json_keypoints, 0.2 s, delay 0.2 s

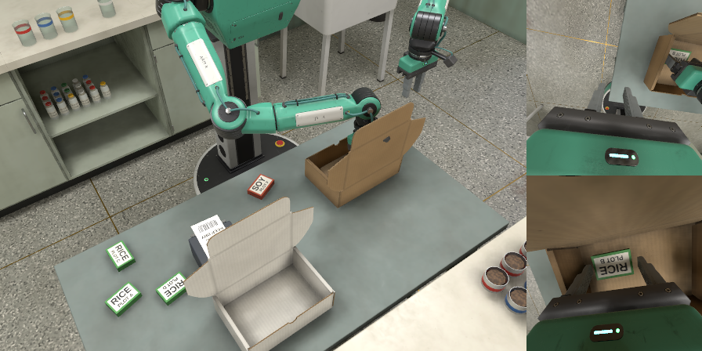R 654 41 35, 26 1 -97, -1 -100 -1, 85. L 589 240 183, 1 -1 -100, -1 -100 1, 35. Base. Camera 1301 -702 1048, -58 34 -74, 54 84 -5
{"right": {"points": [622.9, 40.3, 151.1, 654.3, 93.3, 35.6, 653.1, -11.6, 34.7]}, "left": {"points": [587.8, 240.4, 303.3, 588.4, 212.4, 183.4, 588.8, 267.2, 183.2]}, "base": [0.0, 0.0, 0.000]}

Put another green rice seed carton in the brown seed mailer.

{"right": {"points": [607.7, 18.3, 231.7, 650.1, 71.0, 116.2, 625.9, -45.3, 115.3]}, "left": {"points": [587.4, 240.7, 303.6, 588.0, 212.8, 183.7, 588.4, 267.6, 183.5]}}
